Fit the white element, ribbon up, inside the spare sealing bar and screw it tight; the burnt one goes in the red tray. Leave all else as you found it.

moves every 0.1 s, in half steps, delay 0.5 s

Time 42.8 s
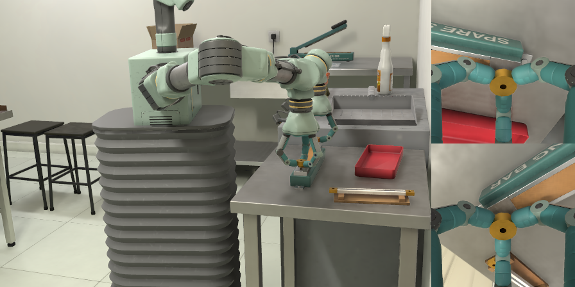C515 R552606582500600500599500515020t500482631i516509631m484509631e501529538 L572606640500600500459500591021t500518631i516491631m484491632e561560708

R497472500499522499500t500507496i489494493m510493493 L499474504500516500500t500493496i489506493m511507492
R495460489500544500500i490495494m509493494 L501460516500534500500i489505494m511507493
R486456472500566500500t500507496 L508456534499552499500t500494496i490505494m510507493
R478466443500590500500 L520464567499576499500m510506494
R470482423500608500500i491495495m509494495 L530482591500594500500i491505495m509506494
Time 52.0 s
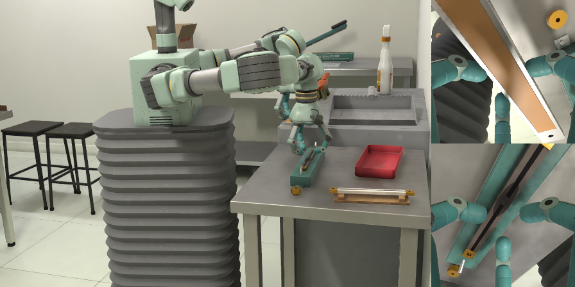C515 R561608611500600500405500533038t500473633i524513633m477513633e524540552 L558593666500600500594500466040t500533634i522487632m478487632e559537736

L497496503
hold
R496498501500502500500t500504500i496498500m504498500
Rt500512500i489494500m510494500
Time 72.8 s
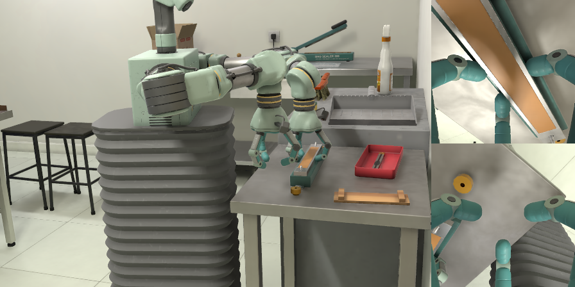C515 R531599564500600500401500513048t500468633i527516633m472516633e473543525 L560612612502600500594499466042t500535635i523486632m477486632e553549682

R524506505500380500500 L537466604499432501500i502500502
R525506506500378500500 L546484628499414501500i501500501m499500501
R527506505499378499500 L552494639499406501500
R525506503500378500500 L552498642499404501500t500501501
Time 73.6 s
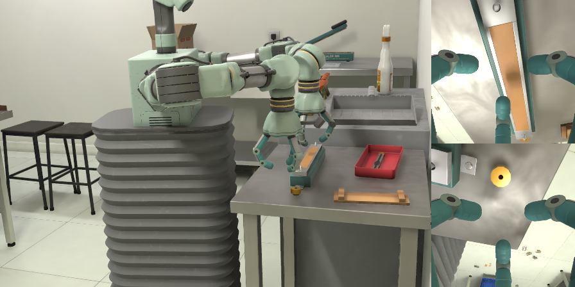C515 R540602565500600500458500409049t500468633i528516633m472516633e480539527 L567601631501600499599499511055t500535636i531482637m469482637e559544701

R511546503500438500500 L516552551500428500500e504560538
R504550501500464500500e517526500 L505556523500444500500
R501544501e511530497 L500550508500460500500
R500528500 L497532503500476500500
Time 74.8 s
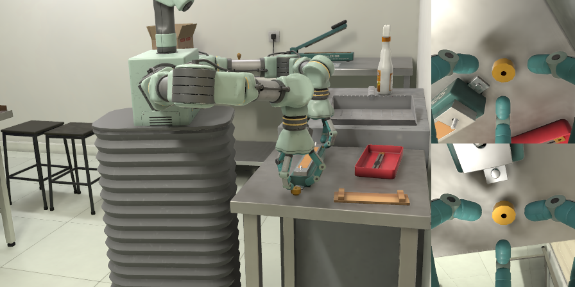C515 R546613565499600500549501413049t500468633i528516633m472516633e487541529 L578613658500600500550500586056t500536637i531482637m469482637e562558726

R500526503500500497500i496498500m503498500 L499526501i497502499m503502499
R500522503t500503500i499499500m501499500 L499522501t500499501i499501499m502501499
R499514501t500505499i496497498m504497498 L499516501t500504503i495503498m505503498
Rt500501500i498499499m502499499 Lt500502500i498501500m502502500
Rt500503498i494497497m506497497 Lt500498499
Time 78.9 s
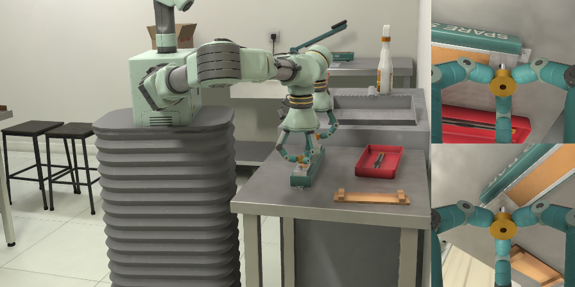C515 R552604582499600500600501498021t500481632i517509632m484509632e501531537 L572604639500600500464500593021t500518632i516491632m484491631e561558708

hold
R497498503 L497500506
R496500504 L497504506
R496502504500504500500 L497506506500502500500i491506494m509505495
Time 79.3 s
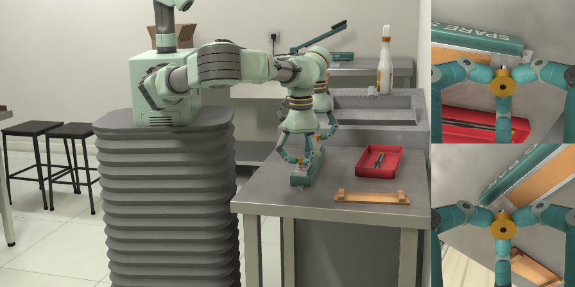C515 R552605582500600501600500498021t500481632i517509632m484509632e500532537 L572605639500600500464500593021t500518632i516491632m484491631e561558708

R497504503500508500500 L496506504500508500500
R497504503500516500500 L497506503500518500500
R499504501497526500500 L497506503500526500500
R499502501497536500500 L497504503500536500500
R497500503500544500500 L497500503500544500500
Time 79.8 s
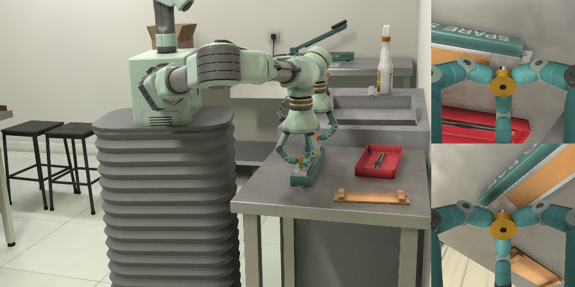C515 R552605582500600501600500498021t500481632i517509632m484509632e500532537 L572605639500600500464500593021t500518632i516491632m484491631e561559708

R497498503500548500500 L497498503500548500500
R497498503500548500500 L497496503500548500500
R499498501500534500500 L499496501500534500500
R497498503500520500500 L499498504500520500500
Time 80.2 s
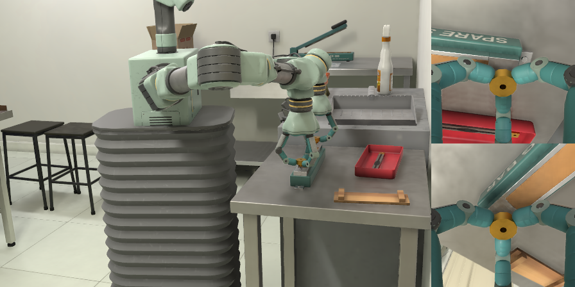C515 R552606582500600501599500489021t500481632i517509632m484509632e501533537 L572607639500600500473500596021t500518632i517491632m484491632e561559708

hold
L497498503
hold
Lt500493496m508506496
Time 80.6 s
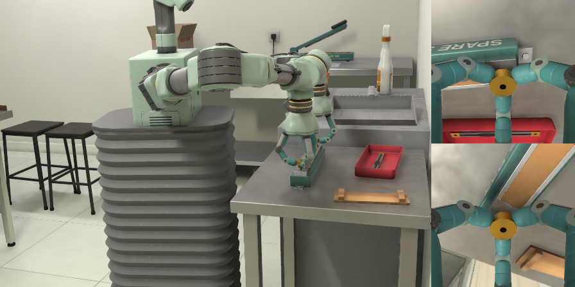C515 R552607582500600500593500464021t500481632i517509632m484509632e501534536 L572607640500600500498500600021t500518632i517491632m484491632e561557709

R499496501 L499496501
hold
R499498501500506500500i493497496m505496497 L499498501500506500500
R497500503500514500500 L499500501500514500500
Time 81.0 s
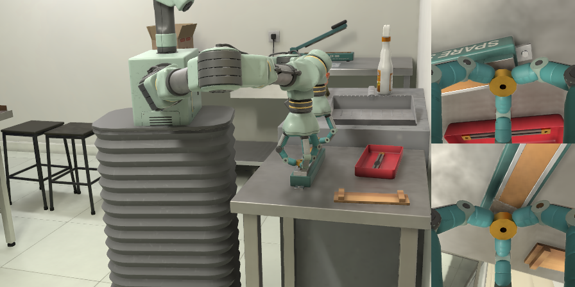C515 R552607582500600501591500459021t500481632i517509632m484509632e501534536 L572607640500600500504500600021t500518632i517491632m484491632e561557709

R499502504500524500500 L499502501500524500500
R499502504499532499500 L499502501499532499500
R499502501499546499500 L497502503499546499500
R499500501500562500500 L497502503500562500500
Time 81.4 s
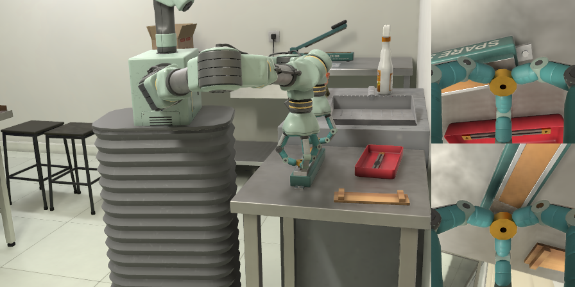C515 R552607582500600501591500459021t500481632i517509632m484509632e501534536 L572607640500600500504500600021t500518632i516491632m483491632e561556709

R499498501500586500500 L499500501500588500500
R499498501500612500500 L499498501500612500500e500482494
R499498501500632500500i494496496m507497496 L499498501500632500500
R500496503500644500500t500506497i493495496m508496495e506512500 L499498501500644500500
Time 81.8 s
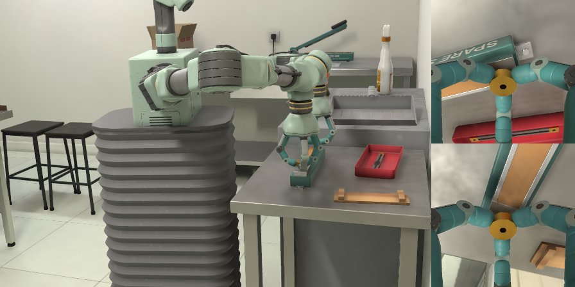C515 R552607582500600500585500447021t500481632i516510632m484508632e501535536 L572608639500600500517500599021t500518632i516491632m484492632e561556709

R500496503500648500500t500507496i492495495m509495494 L497498503500648500500
R500496503500650500500i491495495m510494494 L497498503500650500500
R499496501499650499500 L497498503500650500500
R499496501499650499500 L499498501500650500500
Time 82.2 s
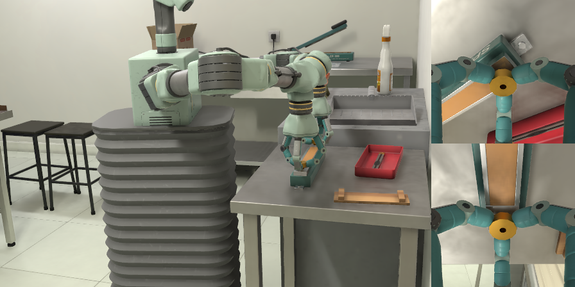C515 R552608582500600500551500414022t500481632i516509632m484508632e501537536 L572608639500600500561500579021t500518632i516491632m484492632e561553709

R499496501499650499500 L499498501500650500500
R499496501500650500500e504512501 L499498501500650500500i492507494m509505494
R500496503500650500500 L497498503500650500500
R500496503500650500500 L497498503500650500500
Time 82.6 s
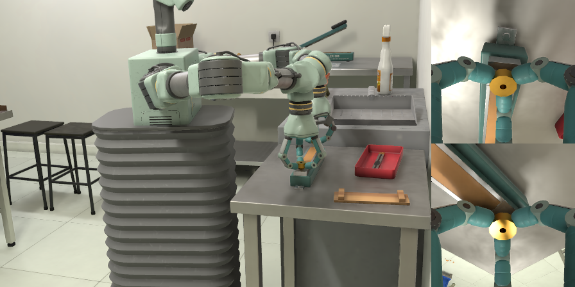C515 R552608582500600500463500407021t500481632i516509632m484508632e501539535 L572608639500600500600500501021t500518632i516491632m484492632e561548709

R500496503500650500500 L499498501500650500500
R499496501500650500500 L499498501500650500500
R499496501500652500500 L499498501500650500500
R499496501500652500500 L499498501500650500500e497490494
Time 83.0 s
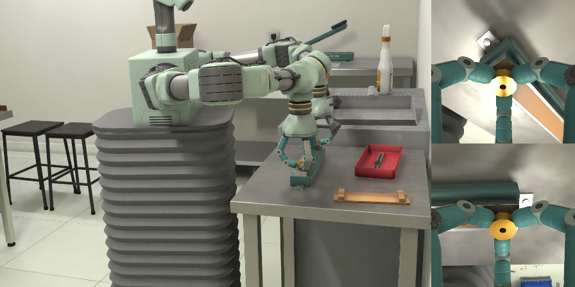C515 R552608582500600500411500454021t500481632i516509632m484508632e501542535 L572608639500600500576500435021t500518632i517492632m484492632e560543709

R499496501500650500500 L499498501500650500500
R499496501500650500500 L499498501500650500500
R499496501500650500500 L499498501500650500500
R499496501500650500500 L499498501500650500500
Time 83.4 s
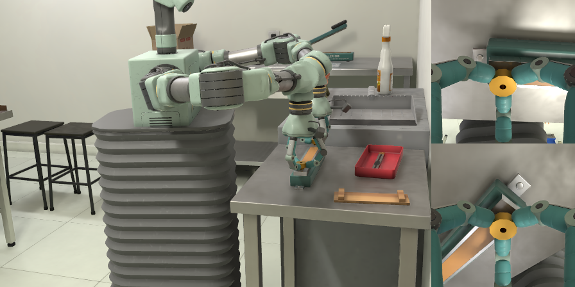C515 R552608582500600500406500533021t500481632i516509632m484509632e501545534 L572608639500600500504500400021t500518632i517492632m484491632e560539708

R499496501500650500500e503514500 L499498501500650500500
R499496501500650500500 L499498501500650500500
R499494501500650500500 L497498503500650500500i491505495
R499496501500650500500 L499498501500650500500
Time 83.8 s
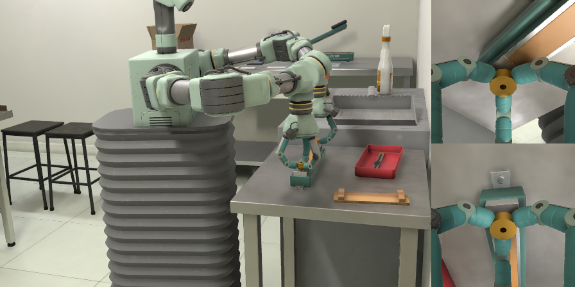C515 R552608582500600500470500595021t500481632i516509632m484509632e502548534 L572608639500600500423500436021t500518632i517492632m484491632e559537708

R499496501500626500500 L499498501500626500500
R497496503500582500500 L499498501500582500500
R497494503500542500500
hold
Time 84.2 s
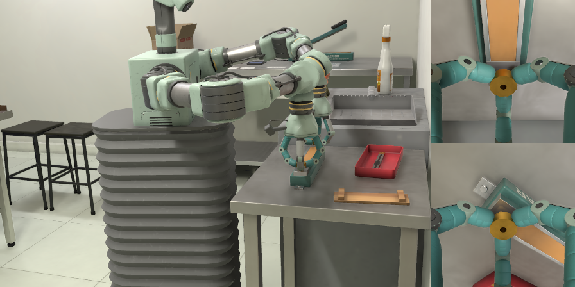C515 R552608582500600500549500587021t500481632i517509632m484508632e502551534 L572608639500600500401500512021t500518632i517492632m484492632e559534707

hold
hold
hold
R497496503500496500500t500503498i495497497m505497497 L497498503500496500500t500496498i496503498m505503498
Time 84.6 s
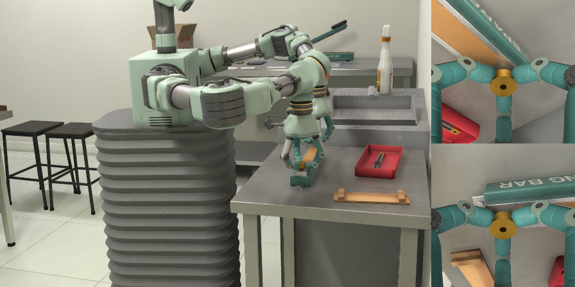C515 R552608582500600500586500550021t500481632i517509632m484508632e502554534 L572608639500600500421500561021t500518632i516492632m484492632e558533707

R497496503500488500500t500499500i499500500m501500500 L497496503500488500500t500501500i499500500m501500500
R499496501500466500500t500499500i501501500m499501500 L497496503500466500500t500501500i501499500m499499500
R499496501500438500500t500498500i502501500m498501500 L497498503500438500500t500503500i502499500m498499500
R499496501500406500500t500497499i503501499m497502499 L497498503500406500500t500503499i503498499m497499499
R497498503500380500500t500496499i503501499 L497498503500380500500t500503500e504518501
